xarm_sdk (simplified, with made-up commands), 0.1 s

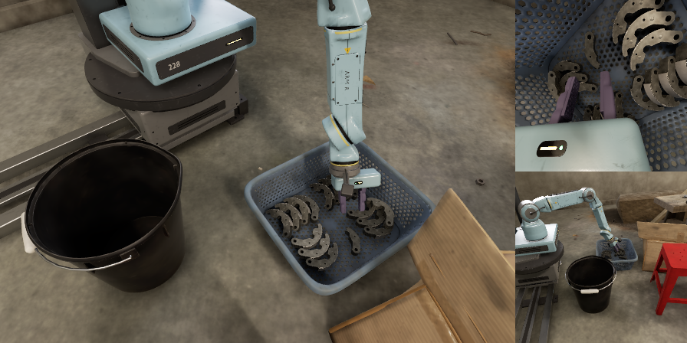R 652 105 102, 47 -24 -85, -57 -82 -9, 33. Camera 840 -323 743, -49 40 -77, 63 77 0
arm.set_servo_cartesian([652.4, 104.5, 101.7, -174.3, -31.0, -37.8])
arm.set_gripper_position(390)

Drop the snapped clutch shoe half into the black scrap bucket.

arm.set_servo_cartesian([655.5, 103.1, 99.2, -174.2, -31.0, -37.8])
